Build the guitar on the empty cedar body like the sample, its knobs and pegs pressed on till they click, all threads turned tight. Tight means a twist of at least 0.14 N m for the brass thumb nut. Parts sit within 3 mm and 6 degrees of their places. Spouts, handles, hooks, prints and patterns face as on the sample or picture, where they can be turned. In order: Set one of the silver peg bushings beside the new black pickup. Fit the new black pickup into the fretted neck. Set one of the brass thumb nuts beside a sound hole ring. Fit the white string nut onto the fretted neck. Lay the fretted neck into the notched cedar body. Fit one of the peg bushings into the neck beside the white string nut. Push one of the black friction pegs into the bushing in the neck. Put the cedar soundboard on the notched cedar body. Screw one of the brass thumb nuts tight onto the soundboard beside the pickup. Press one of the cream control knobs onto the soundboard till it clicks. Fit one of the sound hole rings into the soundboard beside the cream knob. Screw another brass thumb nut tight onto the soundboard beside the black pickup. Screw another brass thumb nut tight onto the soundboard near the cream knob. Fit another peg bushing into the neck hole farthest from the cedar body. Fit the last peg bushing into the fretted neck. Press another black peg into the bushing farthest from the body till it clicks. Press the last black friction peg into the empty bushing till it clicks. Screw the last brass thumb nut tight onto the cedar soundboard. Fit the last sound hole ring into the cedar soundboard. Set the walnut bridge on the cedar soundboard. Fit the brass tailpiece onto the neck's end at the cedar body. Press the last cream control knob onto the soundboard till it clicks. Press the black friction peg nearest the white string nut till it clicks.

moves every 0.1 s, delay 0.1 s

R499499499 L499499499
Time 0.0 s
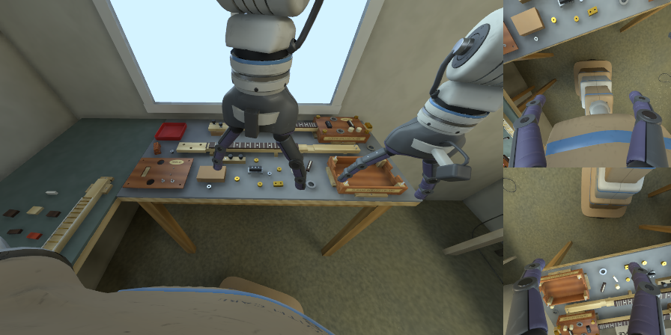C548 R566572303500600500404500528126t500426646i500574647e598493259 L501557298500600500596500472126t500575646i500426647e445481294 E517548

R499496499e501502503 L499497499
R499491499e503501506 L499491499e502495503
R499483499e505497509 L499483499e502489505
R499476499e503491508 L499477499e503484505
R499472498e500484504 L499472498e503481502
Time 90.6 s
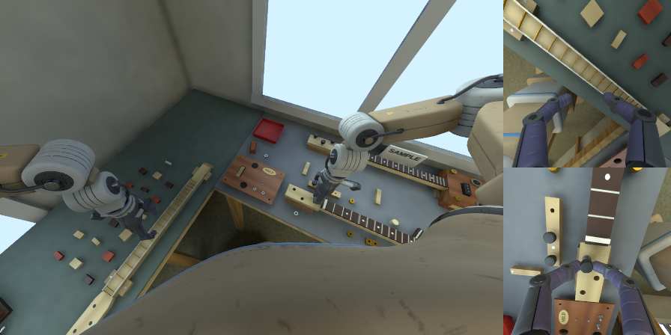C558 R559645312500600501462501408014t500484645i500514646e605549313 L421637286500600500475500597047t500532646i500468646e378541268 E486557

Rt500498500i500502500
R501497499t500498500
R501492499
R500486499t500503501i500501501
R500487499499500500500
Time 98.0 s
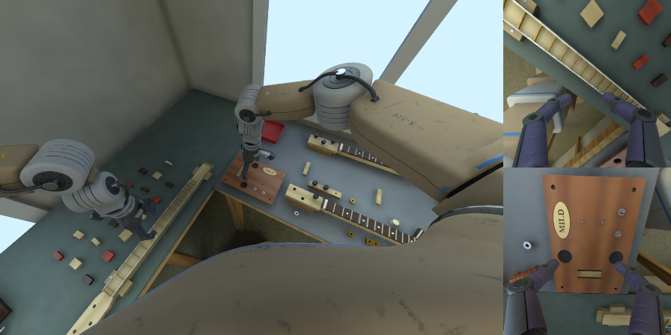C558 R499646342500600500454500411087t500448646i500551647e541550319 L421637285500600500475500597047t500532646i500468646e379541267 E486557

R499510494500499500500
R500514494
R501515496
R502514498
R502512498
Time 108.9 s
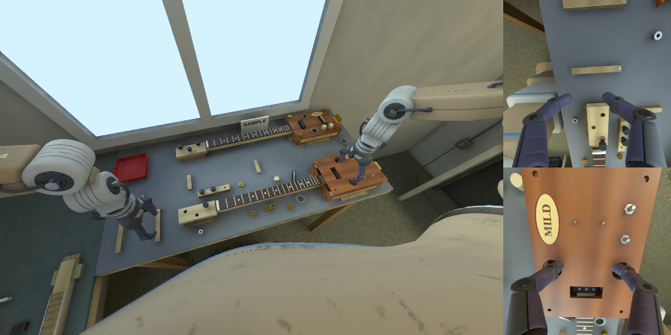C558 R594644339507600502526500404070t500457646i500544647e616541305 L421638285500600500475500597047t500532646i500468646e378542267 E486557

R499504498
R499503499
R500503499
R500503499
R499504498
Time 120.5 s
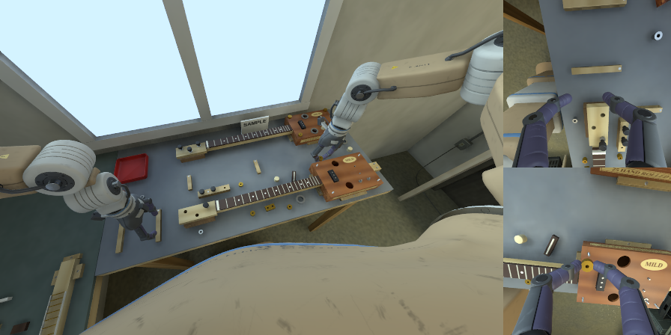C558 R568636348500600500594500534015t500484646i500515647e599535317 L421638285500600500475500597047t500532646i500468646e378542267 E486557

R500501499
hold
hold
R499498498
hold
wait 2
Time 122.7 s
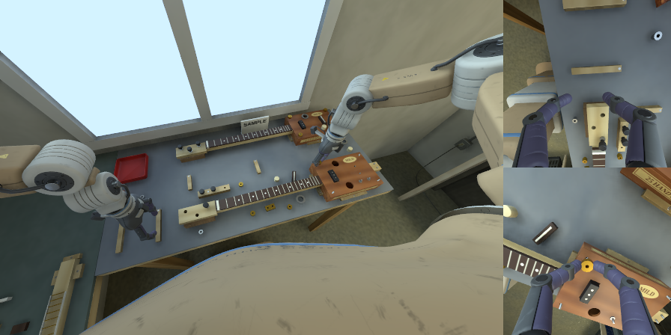C558 R568643348500600501576499565014t500484646i500515647e598537318 L421638285500600500475500597047t500532646i500468646e378542267 E486557

R500505498
R500503499
R500502499
hold
hold
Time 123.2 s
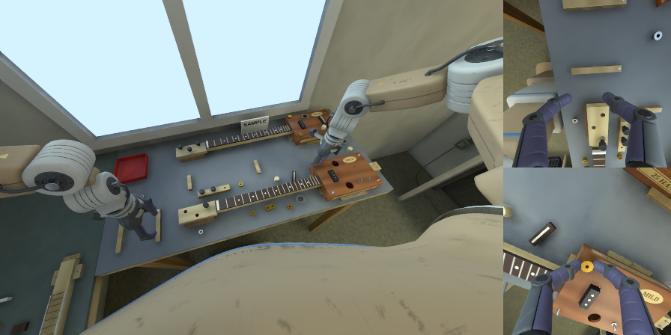C558 R568646348500600501576499565014t500484646i500515646e597539318 L421638285500600500475500597047t500532646i500468646e378542267 E486557

R499499499500512500500t500507498i500489496
R499499499500527500500t500506498i500490497
R499499498500542500500
R499499499500552500500t500507497i500488495
R500500499500558500500t500508497i500485494
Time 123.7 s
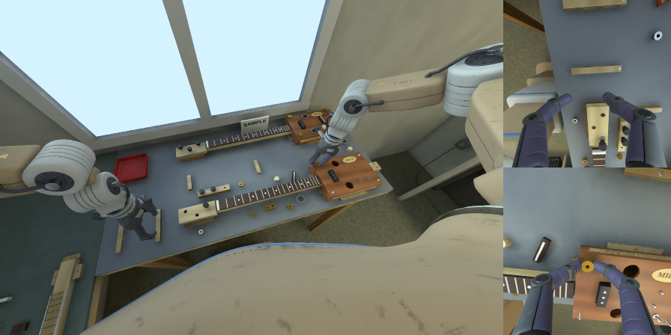C558 R568646348501600500597499525014t500485646i500516647e598541318 L421638285500600500475500597047t500532646i500468646e378542267 E486557

R500499499500559500500t500509496i500483493
R499499499500560500500t500511496i500482493
R499499499500559500500t500512495i500480491
R499499499501560500500e500507499
R499499499501559500500
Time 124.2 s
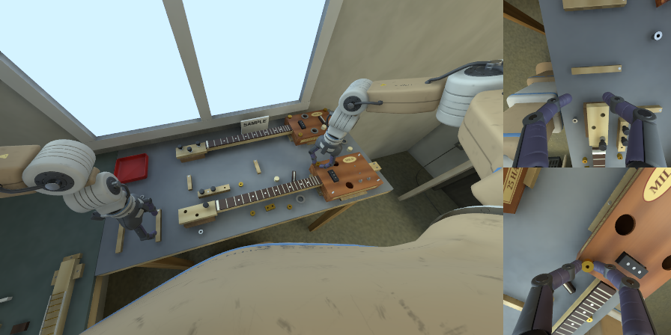C558 R568646348500600500567499426013t500485646i500515646e599546316 L421638285500600500475500597047t500532646i500468646e378542267 E486557

R499499499500560500500i500481492
R500499499500560500500
R500499499500559500500
R500499499500560500500
R500499499500560500500
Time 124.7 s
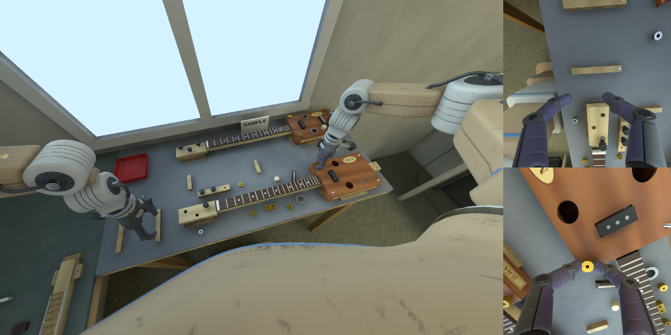C558 R568646348500600500464500407013t500485646i500515646e601550315 L421638285500600500475500597047t500532646i500468646e378542267 E486557

R500499499500559500500e498506500
R499499499500559500500
R499499499500559500500
R500499499500559500500
R500499498500561500500
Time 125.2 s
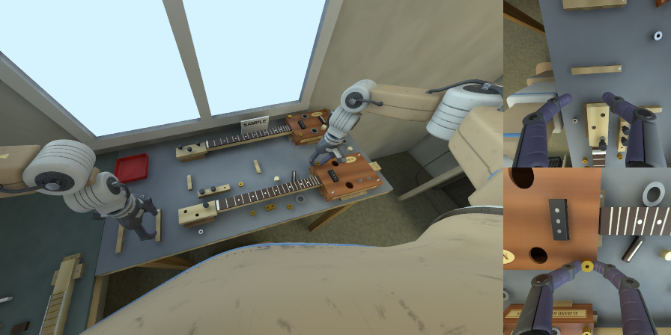C558 R568646348500600500401500488013t500485646i500515646e601554314 L421638285500600500475500597047t500532646i500468646e378542267 E486557

R500499498500560500500e498503501
R500499498500560500500
R500499498500559500500e497498503
R500499498500559500500
R499499498500560500500e497501502
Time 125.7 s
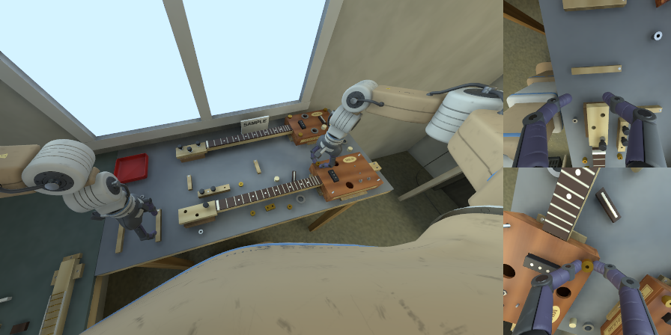C558 R569646348500600500445500583013t500485646i500515646e602555313 L421637285500600500475500597047t500532646i500468646e378542267 E486557

R499499498500557500500e497499502
R500499498500546500500
R500499498500534500500t500509496i500485494
R500499498500517500500t500503499i500495498
R500499498500502500500t500499500i500501500
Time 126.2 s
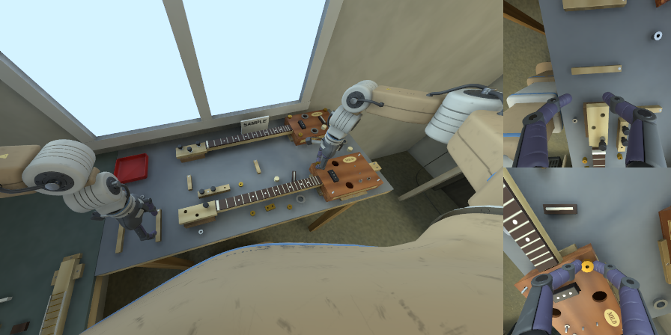C558 R568646348500600500525500597013t500485646i500515646e602556312 L421638285500600500475500597047t500532646i500468646e378542267 E486557

R500499498500488500500t500497500i500503500
R500499499500476500500t500496500i500503500
R499499499500461500500
R499498499500448500500t500498500i500502500e496491505
R499498499500442500500t500499500
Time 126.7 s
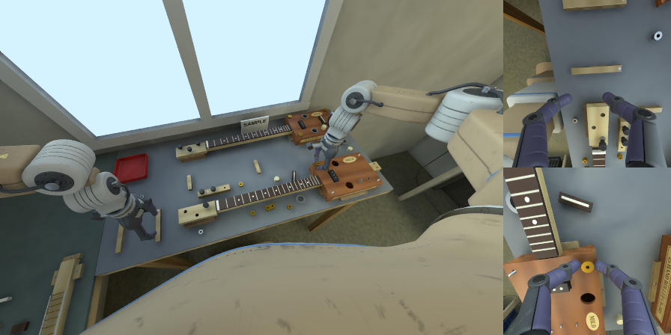C558 R568647348500600500482500598021t500481646i500519646e602555313 L421638285500600500475500597047t500532646i500468646e378542267 E486557

R500498499500440500500t500499500
R500499499500439500500t500499500
R500499499500440500500
R500498499500440500500
R500498498500440500500i500501500e496490504
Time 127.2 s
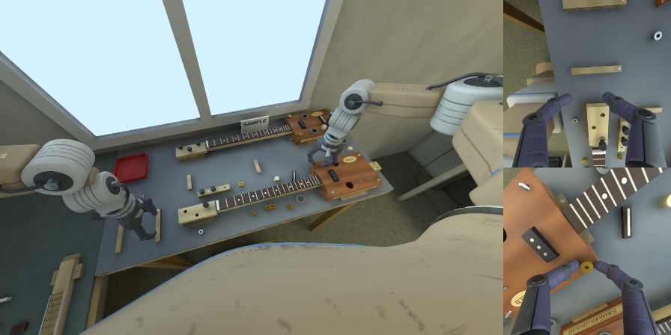C558 R568646348500600499404500528024t500480646i500520646e601551314 L421637285500600500475500597047t500532646i500468646e378541267 E486557

R499498499500441500500
R499498499500440500500
R500498499500439500500
R500499499500440500500
R500499498500440500500
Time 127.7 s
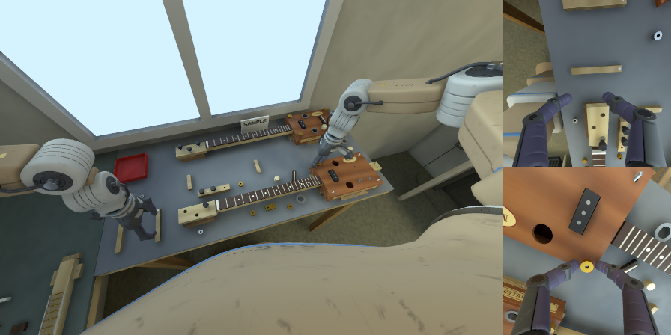C558 R568646348500600500431500427025t500480646i500521646e600546316 L421637285500600500475500597047t500532646i500468646e378541267 E486557

R500498498500439501500e494491505
R500498499500439501500
R500498499500440500500
R499498499501440500500
R499499498501440500500
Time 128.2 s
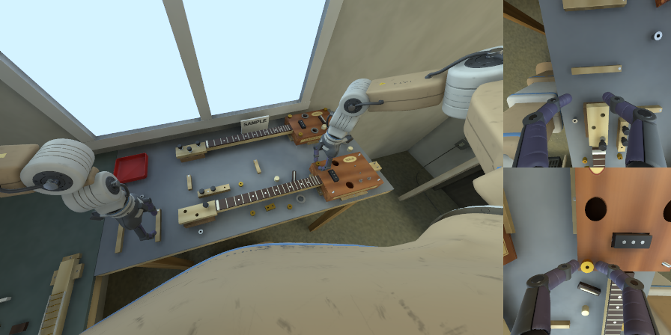C558 R568646348500600500534499406025t500480646i500521646e598542317 L421637285500600500475500597047t500532646i500468646e378541267 E486557

R500499499500440500500e497501501
R500498499500440500500
R501498498500439500500e499501500
R500498498500439500500
R500499499500439500500e498501500
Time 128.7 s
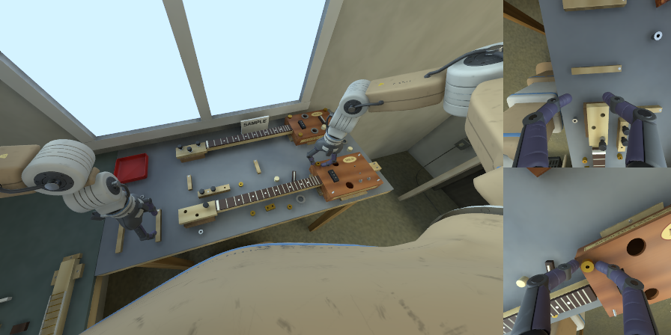C558 R568647348500600500600500499024t500480646i500521646e597541318 L421638285500600500475500597047t500532646i500468646e378542267 E486557

R499499499500441500500t500504500i500495500
R500499499500452500500
R500498499500465500500t500504500
R500498499500481500500t500504500i500495500
R500498498500493500500t500499500i500495500
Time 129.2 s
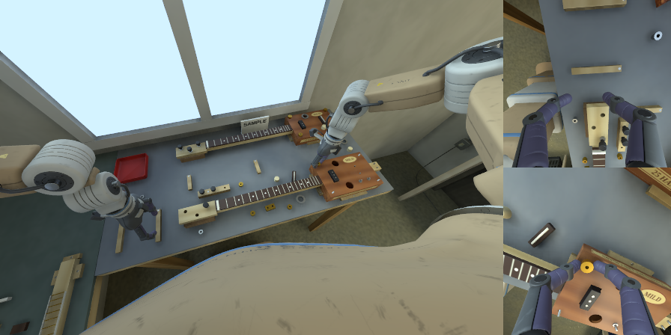C558 R568647348500600500575500567017t500483646i500517647e596540318 L421638285500600500475500597047t500532646i500468646e378542267 E486557

Rt500504499i500493498
Rt500509496i500487494
Rt500514494i500481491
hold
R499498499500502500500t500513495i500481492
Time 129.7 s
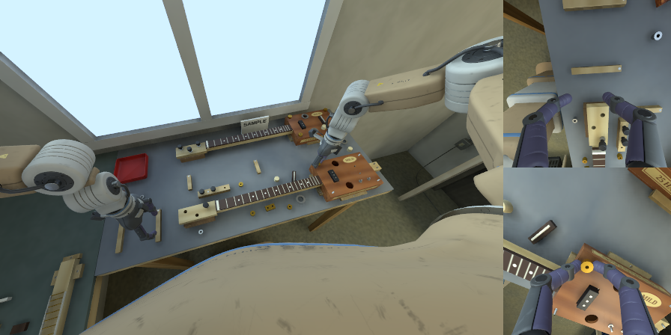C558 R568647348500600500573500569013t500485645i500515646e596539318 L421638285500600500475500597047t500532646i500468646e378542267 E486557

R499498499500512500500
R499498499500525500500
R500498499501541500500
R500498499501554500500
R500498498500558500500
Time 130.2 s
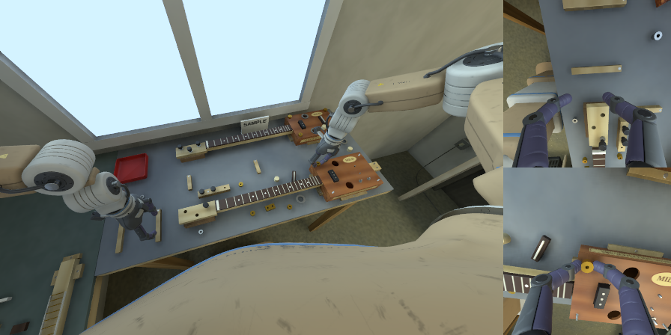C558 R568647348500600500596500529013t500485645i500515646e597541318 L421638285500600500475500597047t500532646i500468646e378542267 E486557

R500498499500560500500
R499498499500561500500
R499498498500560500500
R500499498500560500500
R500498499500560500500
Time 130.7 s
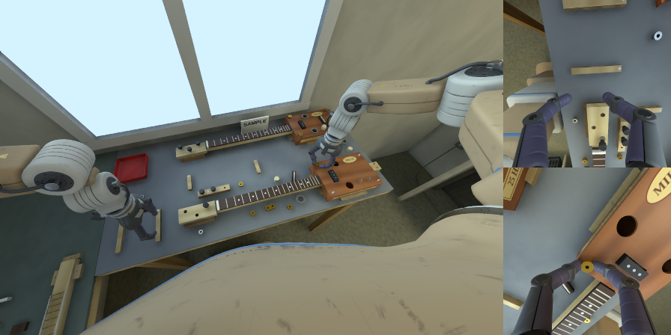C558 R568647348500600500561500421013t500485646i500515646e600547316 L421638285500600500475500597047t500532646i500468646e378542267 E486557

R500498499500561499500e499506499
R499498498500560499500
R499498498500560500500
R500499499501561500500
R500498499500560500500
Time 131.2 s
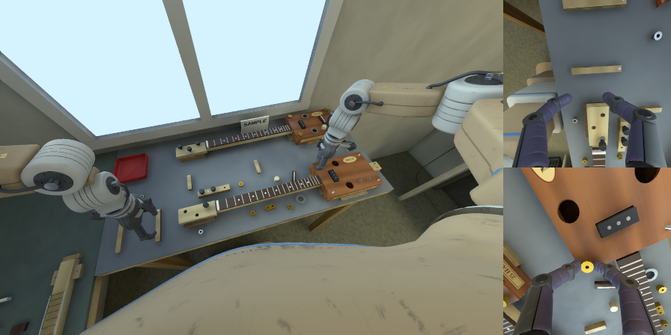C558 R568647348500600500456500410013t500485646i500515646e601551314 L421637285500600500475500597047t500532646i500468646e378541267 E486557

R500498499500560500500
R499499499500560500500e497506500
R499498498500559500500
R499498498500560500500
R500499499500561500500
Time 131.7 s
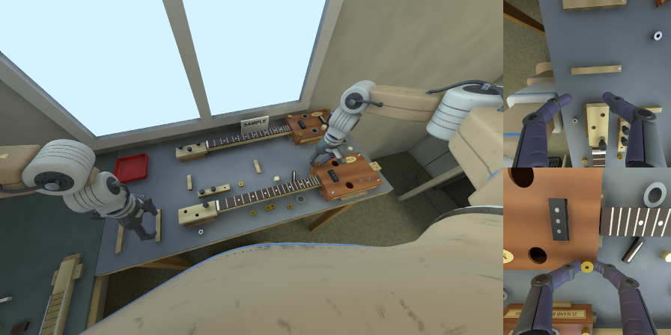C558 R568647348500600500401500487013t500485646i500514646e602554313 L421638285500600500475500597047t500532646i500468646e378542267 E486557

R500498499500560500500e497503501
R500498498500561500500e498498502
R500498498500560500500
R500498499500561500500e497500502
R500498499500561500500
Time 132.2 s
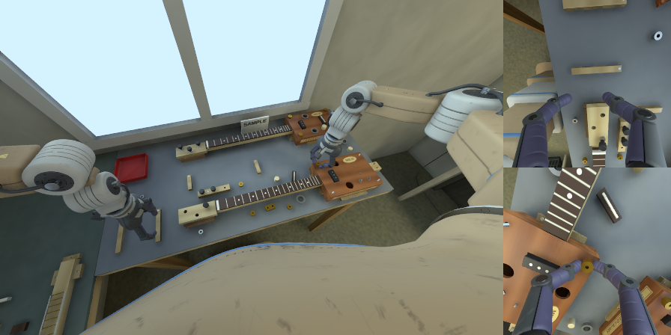C558 R568647348500600500444500583013t500485646i500514646e602556313 L421638285500600500475500597047t500532646i500468646e378542267 E486557

R499498498500558500500e497499502
R499499498500548500500
R500499499500536500500t500509496i500486494
R500498498500517500500t500503499i500495498
R500498498500502500500t500499500i500501500
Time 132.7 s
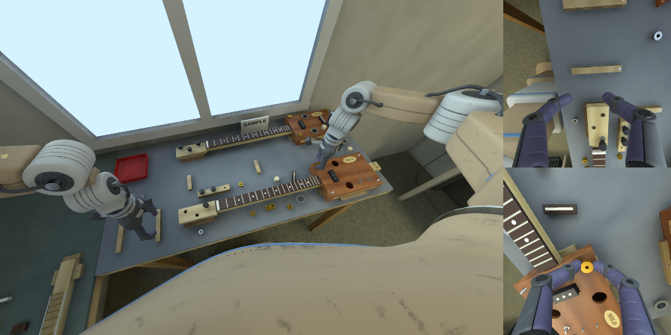C558 R568647348500600500525500597013t500484646i500514646e602556313 L421638285500600500475500597047t500532646i500468646e378542267 E486557

R499498499500488500500t500497500i500503500
R499499499500476500500t500496500i500504500
R500499499500460500500
R500498498500447500500
R500498498500442500500i500502500e497491504
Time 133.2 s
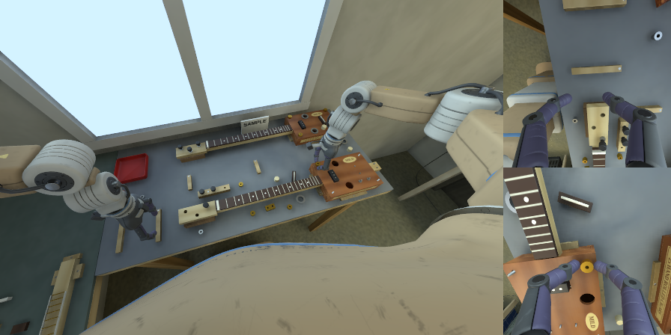C558 R568647348500600500482500598021t500480646i500518646e602556313 L421638285500600500475500597047t500532646i500468646e378542267 E486557

R500498499501440500500
R499498499500440500500t500499500i500501500
R500498499500439500500
R500498499500440500500
R500498498500439500500e495491505
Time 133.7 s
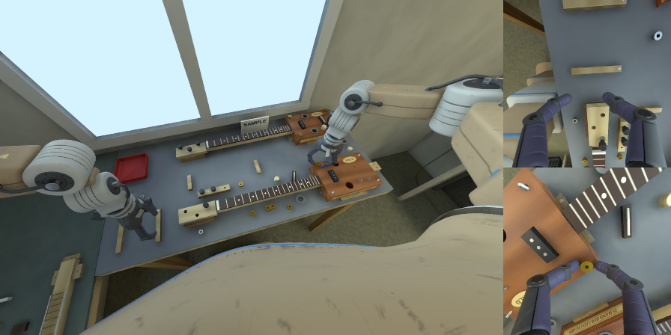C558 R568647348500600500404500529024t500479646i500520646e601552314 L421638285500600500475500597047t500532646i500468646e378542267 E486557

R500499498500439500500
R500498499500439500500
R499498498500441500500
R499498498500441500500e494492505
R500499499500441500500
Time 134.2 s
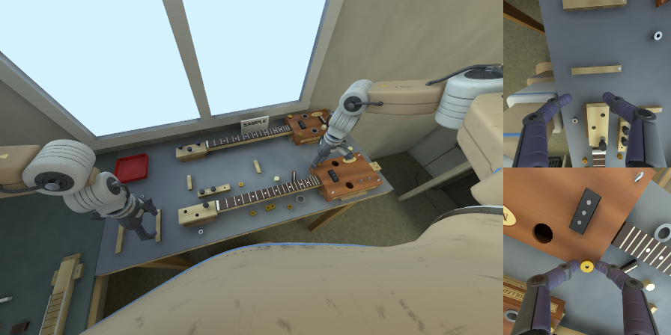C558 R568646348500600500440500420024t500479646i500520646e600546316 L421637285500600500475500597047t500532646i500468646e378542267 E486557

R500498499500440500500
R500498499500440500500
R500498498500439500500e493490504
R499498499500439501500
R499498499500441501500e495496503
